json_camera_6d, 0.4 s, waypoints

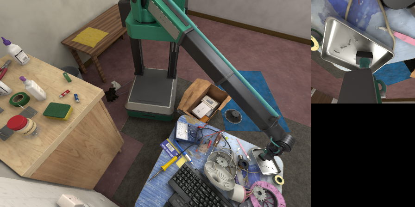R 603 299 840, 7 62 78, -77 -47 44, 40. Camera 1426, 0 -55 -84
{"arm": {"position": [0.603, 0.299, 0.840], "rotation": [-0.638, 0.630, -0.442, -0.767, -0.470, 0.438], "gripper": 0.040}}

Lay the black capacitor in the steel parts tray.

{"arm": {"position": [0.602, 0.294, 0.833], "rotation": [-0.638, 0.630, -0.443, -0.767, -0.468, 0.439], "gripper": 0.040}}
